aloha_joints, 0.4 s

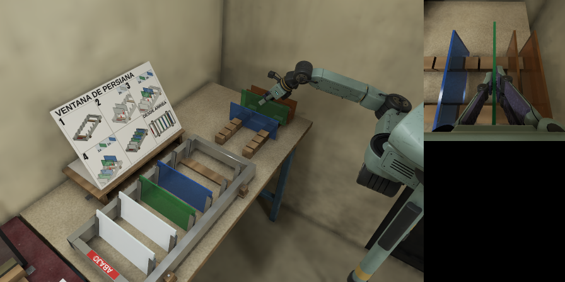R joints 72 90 -77 108 -99 68 22, 814 -114 112, 58 16 -80, 27 -96 0, 5. Torso joints 618. Camera 67 791 890, 58 -47 -67, -62 -78 2
[1.264, 1.577, -1.337, 1.887, -1.723, 1.182, 0.384, 0.04, 0.618]

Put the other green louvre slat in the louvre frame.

[1.221, 1.705, -1.202, 1.823, -1.582, 1.283, 0.390, 0.00, 0.619]
